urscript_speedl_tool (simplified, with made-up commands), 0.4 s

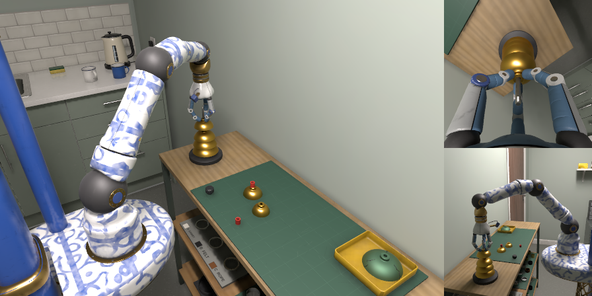R -87 527 1123, 0 100 0, -73 0 68, 17, tips 0 -16 146, 14 8 145, -15 8 146. Base. Camera 706, -1 51 86, 100 3 0

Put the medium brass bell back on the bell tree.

speedl(in_tool([0.001, 0.001, 0.029, 0.00, 0.00, 0.00]), a=5)
rq_move(222)
set_thumb([0.000, -0.025, 0.010])
set_index([0.027, 0.015, 0.013])
set_middle([-0.031, 0.017, 0.014])
set_base([0.000, 0.000, 0.000])
